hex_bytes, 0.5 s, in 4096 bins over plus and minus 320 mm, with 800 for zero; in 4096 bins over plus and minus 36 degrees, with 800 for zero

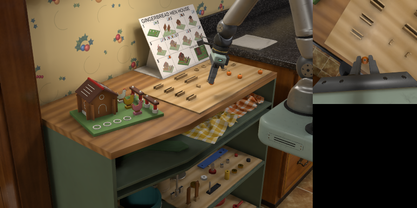R 223 663 1643, -23 97 0, 0 0 100, 20. Base. Camera 748, 0 43 90, 100 1 0

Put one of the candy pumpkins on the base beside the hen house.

AD96148487DB6B08BEE05800800800
